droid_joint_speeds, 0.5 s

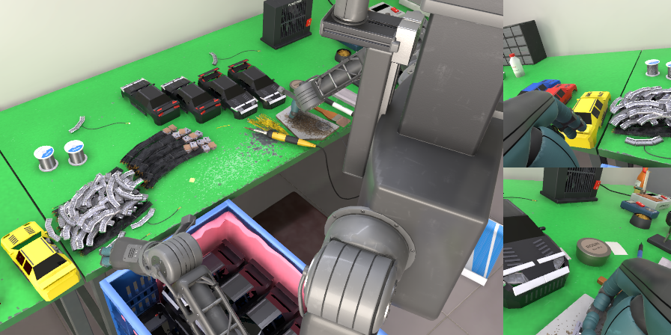R joints 58 75 -105 82 26 -48 147, 463 -649 7, 34 -1 -94, 5 -100 3, 0, tips 17 39 106, 19 52 108, 7 45 65, -10 43 58. L joints -4 18 -14 128 7 -71 45, 490 162 175, 21 -34 -92, -96 -25 -13, 96, tips 15 12 123, 21 -106 124, 4 -106 125, -13 -107 122. Torso joints 379. Base. Camera 1 641 1078, 31 -65 -70, -90 -44 2

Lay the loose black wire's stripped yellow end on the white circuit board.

[0.05, 0.10, 0.04, 0.13, 0.03, -0.06, -0.08, 0.78, 0.000, -0.031, 0.004, -0.004, 0.038, -0.002, 0.000, -0.001, 0.015, 0.000, -0.004, 0.012, 0.00, 0.00, 0.00, 0.00, 0.00, 0.00, 0.00, 0.00, 0.000, 0.000, 0.000, 0.000, 0.000, 0.000, 0.000, 0.000, 0.000, 0.000, 0.000, 0.000, 0.000, 0.000, 0.000, 0.000]
